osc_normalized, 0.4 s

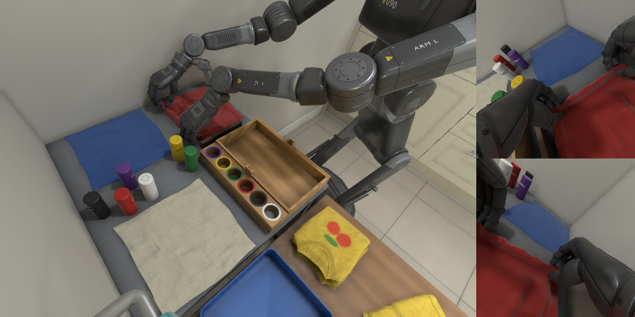R 673 -218 30, 21 9 -97, 90 38 23, 11, tips 15 34 124, 21 60 125, 4 60 125, -12 61 122, -27 63 109. L 600 -72 27, -1 -23 -97, -94 -32 9, 11, tips 15 -34 124, 21 -60 125, 4 -60 125, -13 -61 122, -27 -63 109. Base. Camera 675 500 608, -25 -57 -78, -95 30 8

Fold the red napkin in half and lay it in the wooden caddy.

[0.015, 0.003, 0.042, 0.000, 0.000, 0.000, 0.60, -0.001, -0.018, 0.000, 0.000, 0.020, 0.000, 0.000, 0.013, 0.000, 0.000, 0.020, 0.000, 0.003, 0.010, 0.000, 0.011, 0.007, 0.044, 0.000, 0.000, 0.000, 0.60, -0.001, 0.019, 0.000, 0.000, -0.020, 0.000, 0.000, -0.019, 0.000, 0.000, -0.010, 0.000, 0.001, -0.020, 0.000, 0.000, 0.000, 0.000]
